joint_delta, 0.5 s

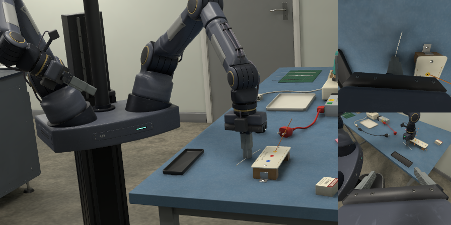R joints 14 15 -4 101 35 75 58, 430 -189 1099, 6 80 -59, 100 -3 6, 110. L joints -4 56 -10 72 -15 53 133, 587 216 865, 0 0 -100, 81 59 0, 0. Torso joints 541. Camera 1897 -607 1373, -89 40 -23, 43 90 -9

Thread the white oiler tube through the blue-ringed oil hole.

L487468498497505536497501
